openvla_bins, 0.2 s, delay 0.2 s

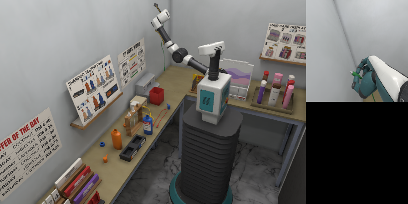R 52 -703 2019, -45 0 89, 69 -63 35, 0, tips 19 36 106, 20 57 108, 6 45 63, -10 43 55, -22 42 51. Base. Camera 1264, -4 -82 -57

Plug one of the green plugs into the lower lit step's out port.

128 128 128 128 128 128 0 128 128 128 128 128 128 128 128 128 128 128 128 128 128 128 128 128 128
